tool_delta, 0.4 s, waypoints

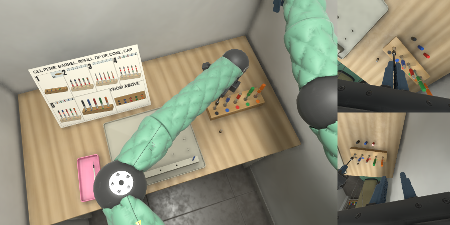R 383 655 656, 19 95 -24, 78 0 63, 30. L 206 874 431, 0 100 0, 61 0 79, 4. Base. Camera 1068, 0 93 37, 100 0 0

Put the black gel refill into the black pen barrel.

R500500500 L500500552500500500496 B500500500
